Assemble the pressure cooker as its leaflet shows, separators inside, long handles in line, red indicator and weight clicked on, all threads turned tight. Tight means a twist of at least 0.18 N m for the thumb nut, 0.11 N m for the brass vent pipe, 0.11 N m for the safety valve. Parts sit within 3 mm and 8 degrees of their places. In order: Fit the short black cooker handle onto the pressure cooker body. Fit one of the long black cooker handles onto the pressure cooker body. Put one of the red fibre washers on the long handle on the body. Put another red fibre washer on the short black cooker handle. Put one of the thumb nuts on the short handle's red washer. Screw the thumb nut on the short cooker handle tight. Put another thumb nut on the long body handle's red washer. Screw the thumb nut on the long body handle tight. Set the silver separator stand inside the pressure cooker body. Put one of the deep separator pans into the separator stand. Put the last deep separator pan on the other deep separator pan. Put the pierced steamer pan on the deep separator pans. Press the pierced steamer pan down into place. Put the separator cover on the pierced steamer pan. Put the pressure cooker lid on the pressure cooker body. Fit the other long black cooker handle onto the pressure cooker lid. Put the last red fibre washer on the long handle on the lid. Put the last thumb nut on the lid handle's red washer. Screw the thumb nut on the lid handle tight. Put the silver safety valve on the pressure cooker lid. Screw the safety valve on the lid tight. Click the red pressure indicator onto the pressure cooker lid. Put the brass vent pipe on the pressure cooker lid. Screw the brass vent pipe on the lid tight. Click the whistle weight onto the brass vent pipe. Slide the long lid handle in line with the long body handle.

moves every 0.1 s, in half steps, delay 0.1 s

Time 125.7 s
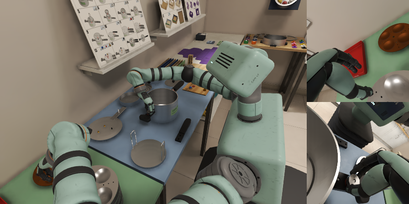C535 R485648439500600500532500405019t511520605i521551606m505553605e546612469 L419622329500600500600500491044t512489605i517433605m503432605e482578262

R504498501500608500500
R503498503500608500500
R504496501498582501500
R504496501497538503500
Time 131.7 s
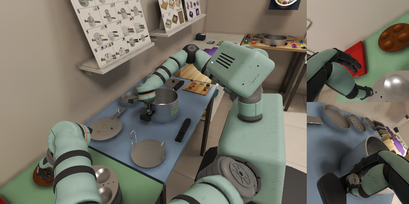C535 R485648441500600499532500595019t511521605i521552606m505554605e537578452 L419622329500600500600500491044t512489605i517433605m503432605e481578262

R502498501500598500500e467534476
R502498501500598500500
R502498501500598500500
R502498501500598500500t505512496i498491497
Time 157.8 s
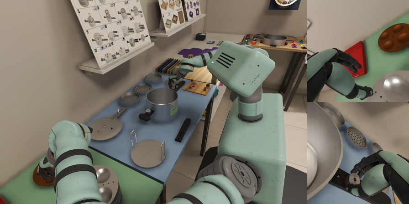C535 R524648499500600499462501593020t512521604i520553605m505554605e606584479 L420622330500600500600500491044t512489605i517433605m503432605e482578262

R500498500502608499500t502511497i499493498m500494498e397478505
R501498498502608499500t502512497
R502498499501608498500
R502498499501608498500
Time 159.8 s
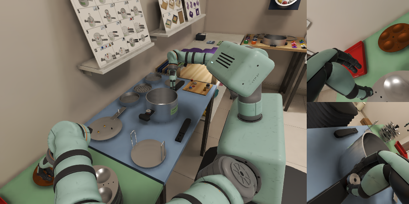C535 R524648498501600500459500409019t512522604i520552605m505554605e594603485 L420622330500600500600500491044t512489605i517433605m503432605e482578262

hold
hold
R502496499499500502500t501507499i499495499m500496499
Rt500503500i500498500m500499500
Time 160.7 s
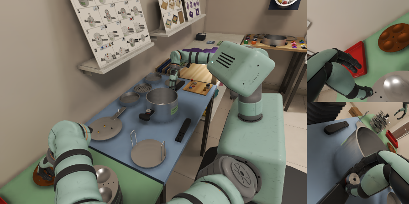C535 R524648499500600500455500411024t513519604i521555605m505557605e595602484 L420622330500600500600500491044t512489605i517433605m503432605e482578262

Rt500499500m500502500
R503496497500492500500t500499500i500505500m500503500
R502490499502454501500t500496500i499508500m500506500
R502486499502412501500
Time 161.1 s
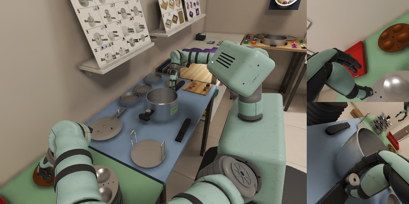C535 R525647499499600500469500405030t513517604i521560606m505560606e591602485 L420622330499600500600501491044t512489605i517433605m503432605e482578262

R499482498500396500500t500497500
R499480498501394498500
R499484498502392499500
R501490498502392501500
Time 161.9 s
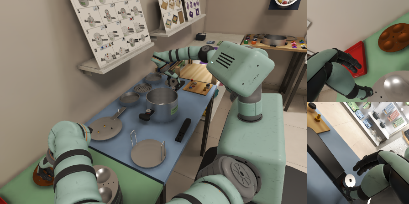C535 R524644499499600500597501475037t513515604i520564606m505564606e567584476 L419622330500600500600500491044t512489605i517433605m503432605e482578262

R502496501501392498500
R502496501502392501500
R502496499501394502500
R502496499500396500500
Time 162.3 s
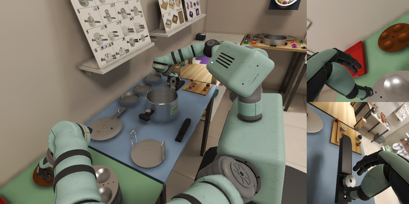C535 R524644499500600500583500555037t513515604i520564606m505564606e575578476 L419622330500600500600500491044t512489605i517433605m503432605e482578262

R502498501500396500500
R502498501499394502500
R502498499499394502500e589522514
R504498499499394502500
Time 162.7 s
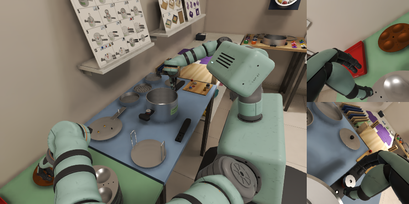C535 R524644499500600500516500599037t513515604i520564606m505564606e592579479 L419622330500600500600500491044t512489605i517433605m503432605e482578262

R504504501500394500500
R504512501500394500500
R502514501498396501500
R502512501497402503500t500503500i500497500m500496500
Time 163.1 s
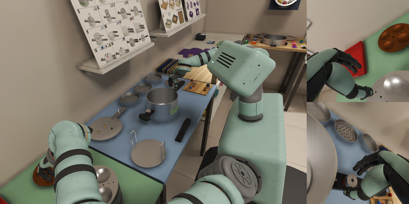C535 R524647498501600501438500579037t513515604i520564606m505564606e611585478 L420622330500600500600500491044t512489605i517433605m503432605e482578262

R503504503499440504500t500506500i500494500m500494500
R503500503
Ri500494500m500494500
Rt500504500i500494500m500494500
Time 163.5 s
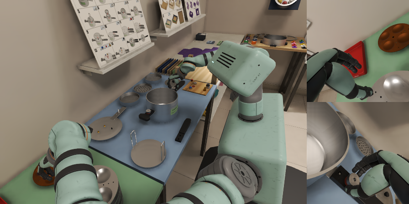C535 R524648499500600501420499560026t513520604i520559606m505558606e615586477 L420622330500600500600500491044t512489605i517433605m503432605e482578262

Rt500501500i500494499m500494499
Rt500499500i500494500m500494500
Rt500501500i500499500m500498499
Rt500507499i500497500m500497499
Rt501512497i499496498m500496497
R502496499500506500500t501514497i499494498m500494498
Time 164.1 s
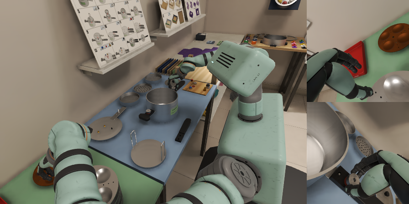C535 R524648499500600500420499560021t513520605i520554606m506554606e615586477 L419622330500600500600500491044t512489605i517433605m503432605e482578262

R502498499498544499500
R502500499498586499500t501513497i499493498m499493498
R500498500500604500500i499492498e422480512
R500498500502608499500
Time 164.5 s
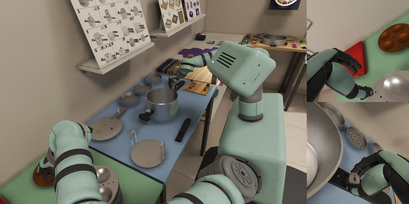C535 R524648499500600499453501588019t512522604i520554605m505554605e606584479 L420622330500600500600500491044t512489605i517433605m503432605e482578262

R500498500502610499500
R502498499501610498500
R502498499501608498500
R501498498501608498500
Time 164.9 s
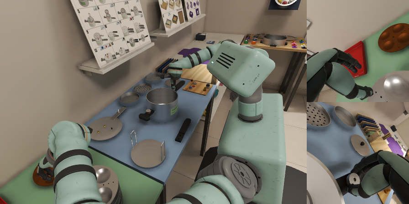C535 R524648499499600499533501594019t511522604i520553605m505553605e586581479 L419622330500600500600500491044t512489605i517433605m503432605e482578262

R501498498501608498500
R502498499501608498500t504513497
R502498499501608498500
R501498498500608500500
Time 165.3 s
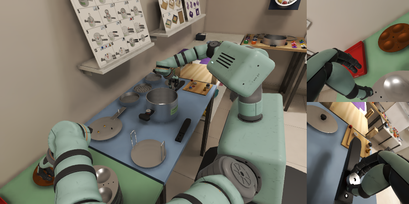C535 R525648499500600500595500530019t511522604i520553605m505553605e571583477 L419622330500600500600500491044t512489605i517433605m503432605e482578262

R501498498500608500500
R501498498500608500500
R501498498500608500500
R502498499500606500500
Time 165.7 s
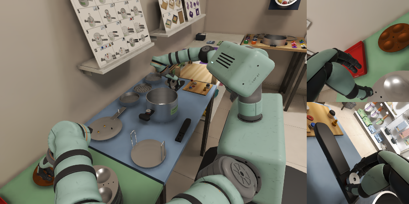C535 R524648499500600500591500459019t512522604i520554606m505553606e567590478 L419622330500600500600500491044t512489605i517433605m503432605e482578262

R502498499500606500500
R502498499499606502500
R504498499499606502500
R504498499498608501500
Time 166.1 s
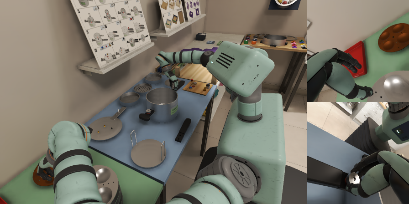C535 R524648499500600501523501403019t512522605i520554606m505553605e577599483 L419622330500600500600500491044t512489605i517433605m503432605e482578262

R504498499498608501500
R502496499499600502500
R502494499499562502500
R502494499499522502500
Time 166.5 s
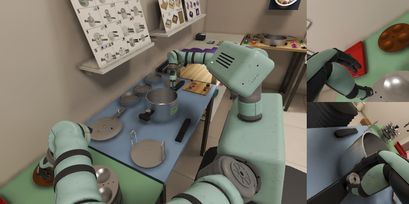C535 R524648499501600500459501409019t512522604i520554606m505553606e594602484 L420622330500600500600500491044t512489605i517433605m503432605e482578262

Rt504513497
hold
Rt503510497i499494498m500496498
Rt500503499i499498499m500499499
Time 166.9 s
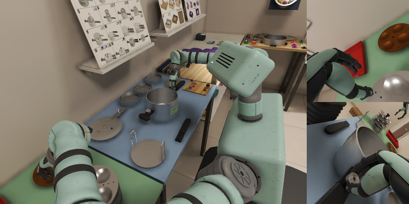C535 R524648499500600500455500411019t514522605i520554606m505553605e595602484 L419622330500600500600500491044t512489605i517433605m503432605e482578262

Rt499499500i500501500m500501500
Rt499499500i500501500m500501500
Rt499498500i500502500m500502500
Rt499498500i500502500m500503500
Rt500496500i500503500m500504500
Rt500498500i500504500m500504500
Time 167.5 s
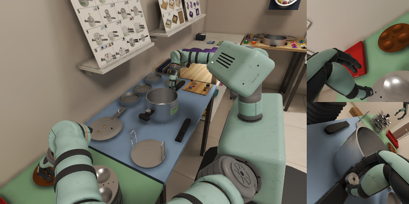C535 R524648499500600500455500411025t513519605i520557606m505556606e595602484 L420622330500600500600500491044t512489605i517433605m503432605e482578262

Rt500501500i500502500
hold
R503496497500492500500t500499500i500502500m501503500
R503492497500454500500t500496500i500505500m501507500
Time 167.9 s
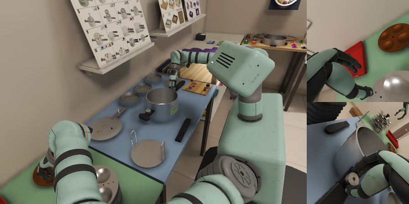C535 R524648499500600500456500410027t513519605i520560606m505559605e594602484 L420622330500600500600500491044t512489605i517433605m503432605e482578262

R502486499500414500500m501508500
R500480500502396501500m500504500
R499478498502394501500
R499484496500394500500m500499500
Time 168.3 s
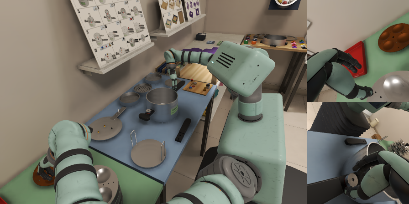C535 R525645499499600500519500402037t513515605i520564606m506566606e577597482 L419622330500600500600500491044t512489605i517433605m503432605e482578262

R501492496502392499500m500499500
R504494499502392499500
R504496499502392499500
R502496501502392499500
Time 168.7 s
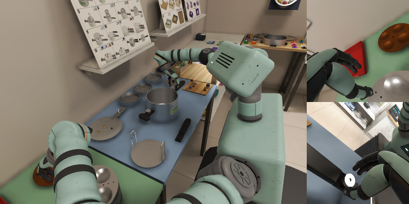C535 R524644499499600500584500447037t513515605i520565606m506565606e567587477 L419622330500600500600500491044t512489605i517433605m503432605e482578262

R502496501501392498500
R502496499500392500500
R502498499502394501500
R504498501502394501500
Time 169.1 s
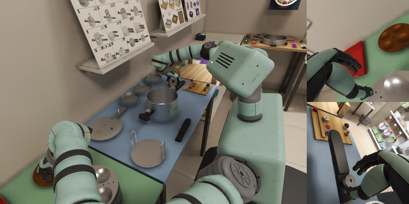C535 R524644499500600500596500527037t513515605i520565606m506565606e572580476 L419622330500600500600500491044t512489605i517433605m503432605e482578262

R502496501500394500500
R502496499500394500500
R502498499499396502500
R502498499498396501500
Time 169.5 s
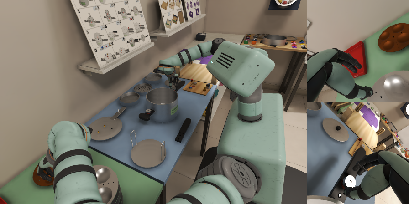C535 R524644499500600500545499589037t513515605i520565606m505565606e588578478 L419622330500600500600500491044t512489605i517433605m503432605e482578262

R502498501499394502500
R502504501499394502500
R504512499498396501500
R504514501498396501500
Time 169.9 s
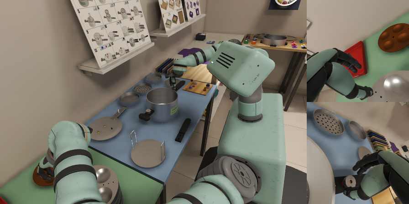C535 R524645499501600500465500594037t513515605i520565606m505565606e607584479 L420622330500600500600500491044t512489605i517433605m503432605e482578262

R504512501499402502500t500503500i500496500m500497500
R501504502499440504500t500505500i500493500m500495500
R501500502499480504500t500505500m500494500
Rt500505500i499493500m500494500
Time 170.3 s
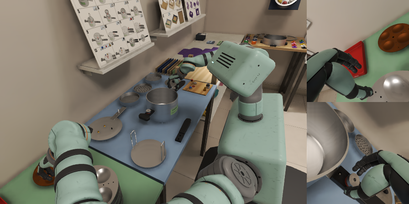C535 R524648499500600501420500559030t513518605i521560606m505561606e615586477 L420622330500600500600500491044t512489605i517433605m503432605e482578262

Rt500502500i499493500m500494500
Rt500499500i500493500m500494500
Ri500493500m500494500
Ri500498500m500494500
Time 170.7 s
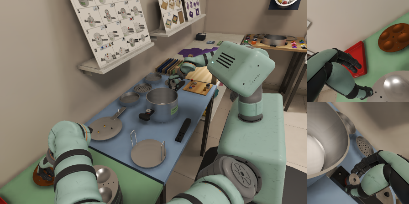C535 R524648499499600501420499559023t513518605i520553606m505555606e616586477 L420622330500600500600500491044t512489605i517433605m503432605e482578262

Rt500503499i500497499m500499499
Rt500509498i499495498m500498498
Rt501513497i499493497m500496497
Rt501514497i499492497m499494497
R502496499500508500500m499494498
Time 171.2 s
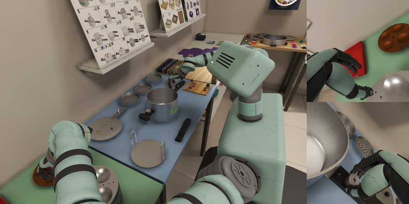C535 R524648499499600500420499560020t513520604i520552606m506553605e616587477 L420622330500600500600500491044t512489605i517433605m503432605e482578262

R502498499498546499500
R502498499499586498500
R502498501501604498500i498492498e422478512
R500498500502608501500
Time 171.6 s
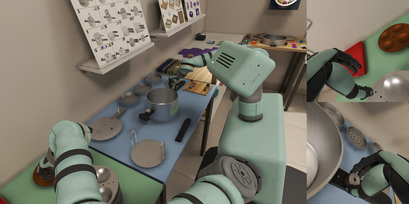C535 R524648499500600499453501588019t512520604i521551605m505553605e606584479 L420622330500600500600500491044t512489605i517433605m503432605e482578262

R502498499502610499500
R502498499501610498500
R502498499501608498500
R502498499501608498500
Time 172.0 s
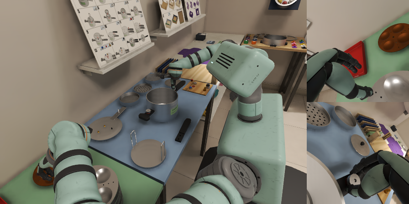C535 R524648500499600499533501594018t512520604i521550606m505553605e586581479 L419622330500600500600500491044t512489605i517433605m503432605e482578262

R501498496501608498500
R501496496501608498500
R501498496501608498500t504512498
R499498496500608500500
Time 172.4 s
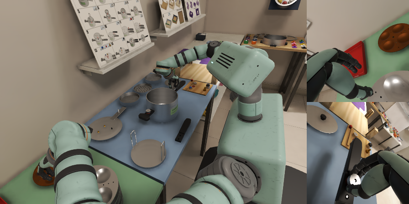C535 R525648500500600500595500530018t511521604i521550606m505553605e571583477 L420622330500600500600500491044t512489605i517433605m503432605e482578262

R499496496500608500500
R501498498500608500500
R501498498500608500500
R501498498500606500500
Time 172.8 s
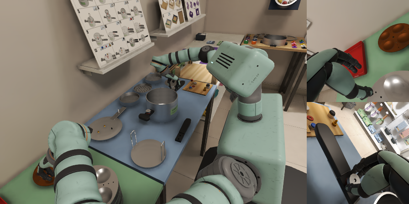C535 R525648499500600500591500459018t513521605i521551606m505553605e567590478 L419622330500600500600500491044t512489605i517433605m503432605e482578262

R502498499500606500500
R503498497499606502500
R502498499499606502500
R504498499500606500500
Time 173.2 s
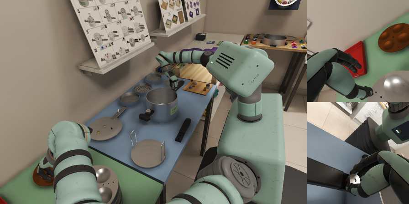C535 R524648499500600501522501402018t513521605i521551606m505553605e577599483 L420622330500600500600500491044t512489605i517433605m503432605e482578262

R504498499500606500500
R502496499499600502500
R502494501499562504500
R504494501499522504500
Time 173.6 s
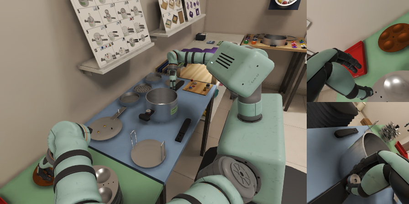C535 R524648499501600500459501409018t513522605i521550606m505554606e594602484 L420622329500600500600500491044t512489605i517433605m503432605e482578262

hold
Rt501510497m500492497
Rt501508498i498495498m500494498
Rt500503499i499498499m500498499
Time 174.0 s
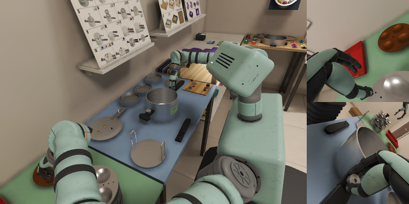C535 R524648499500600500455500411018t513521605i520551606m505554606e595602484 L419622330500600500600500491044t512489605i517433605m503432605e482578262

Rt500499500i500501500m500501500
Rt500499500i501501500m500502500
Rt500498500i500502500m500502500
Rt500498500i500502500m500502500
Rt500496500i500504500m500504500
Rt500498500i500504500
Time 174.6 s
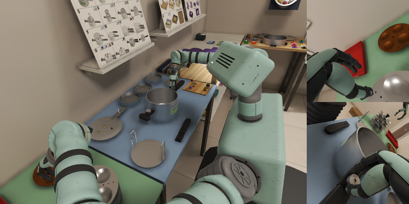C535 R525648499500600500455500411023t513519605i521553606m505557606e595602484 L420622330500600500600500491044t512489605i517433605m503432605e482578262

Rt500501500i500506500
hold
R501496498500492500500t499500500i500504500m500502500
R502492499500454500500t500496500i499506499m501506499
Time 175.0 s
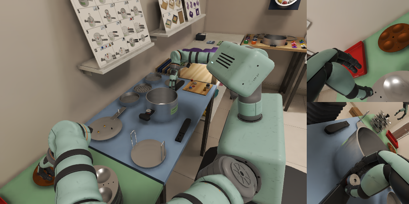C535 R525648499500600500456500410028t513519605i521559606m505559606e594602484 L420622330500600500600500491044t512489605i517433605m503432605e482578262

R502486501502414501500m501506499
R498480501502396501500m500504500
R496480499502394499500i500501500m500501500
R496484499502392499500
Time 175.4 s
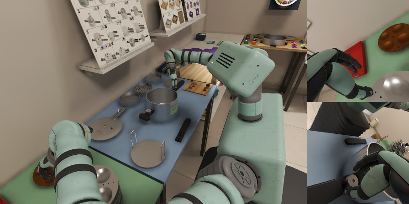C535 R524645500499600500518500402037t513515605i520564605m505565605e576597482 L419622330500600500600500491044t512489605i517433605m503432605e482578262

R500490500502392499500
R502492499502392499500
R502496499502392499500
R504498499502392499500
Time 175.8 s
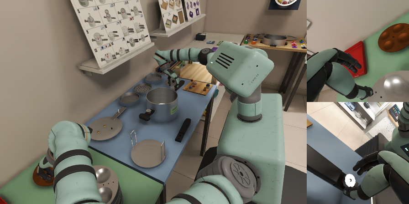C535 R524644500499600500585501447037t513515605i520564605m505565605e566587477 L419622330500600500600500491044t512489605i517433605m503432605e482578262

R504496501501392498500
R502496501500394500500
R502498499500394500500
R502496499500394500500
